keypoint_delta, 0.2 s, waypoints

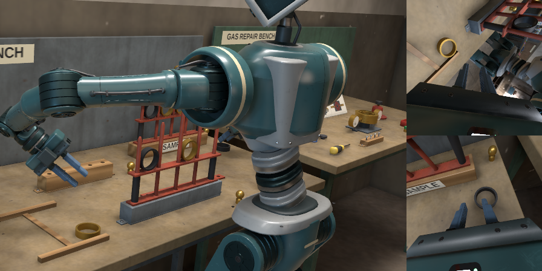R 163 640 2112, -52 71 48, 68 0 73, 34. L -254 542 1313, 78 63 8, 62 -78 10, 26. Base. Camera 700, 3 29 96, 99 -12 0

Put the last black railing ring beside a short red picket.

R495508506 L500500500501500500501500500 B500500500
